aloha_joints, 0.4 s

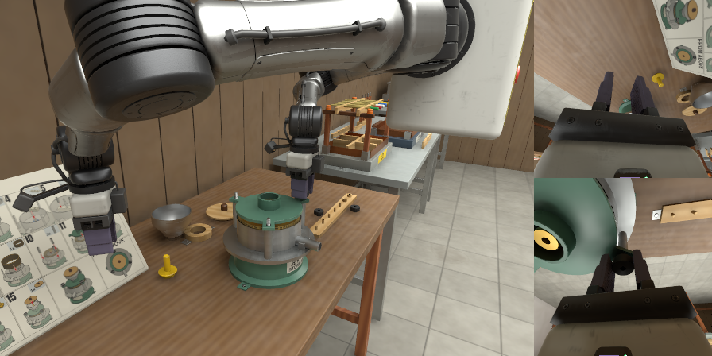R joints 76 6 -109 117 68 -79 -70, 291 56 182, 0 0 -100, 10 -100 0, 31. L joints 83 71 -109 95 85 -64 71, 465 484 189, 0 0 -100, 73 -69 0, 30. Torso joints 435. Base. Camera -71 789 505, 50 -79 -34, -84 -54 1
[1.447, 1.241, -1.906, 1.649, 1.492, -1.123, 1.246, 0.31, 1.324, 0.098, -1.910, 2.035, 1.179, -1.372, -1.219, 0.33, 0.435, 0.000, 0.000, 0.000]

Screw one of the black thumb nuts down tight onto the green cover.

[1.447, 1.242, -1.905, 1.649, 1.492, -1.123, 1.246, 0.31, 1.185, 0.138, -1.788, 2.032, 1.109, -1.515, -0.328, 0.00, 0.435, 0.000, 0.000, 0.000]
